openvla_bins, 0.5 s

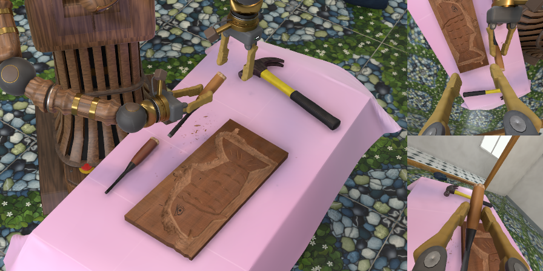R -3 -105 1718, 81 -30 51, 59 46 -66, 24. L 73 -162 1579, -10 72 69, -74 -52 43, 60. Camera 1386, 2 -66 -75

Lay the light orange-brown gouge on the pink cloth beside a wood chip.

128 103 210 109 79 152 0 131 127 121 150 128 104 153
